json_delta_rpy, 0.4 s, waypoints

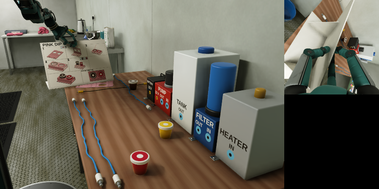R 412 485 246, 64 -40 -66, -3 -87 50, 4, tips 0 -14 152, 7 4 152, -8 4 152. Base. Camera 72 -1056 450, 45 82 -35, 87 -48 0

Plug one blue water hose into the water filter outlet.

{"arm": {"position": {"x": 0.3, "y": 0.1, "z": -0.4}, "grip": 0.25, "thumb": {"thumb_x": 0.0, "thumb_y": -14.2, "thumb_z": 0.2}, "index": {"index_x": 14.8, "index_y": 8.0, "index_z": 0.2}, "middle": {"middle_x": -14.1, "middle_y": 8.6, "middle_z": 0.6}}}
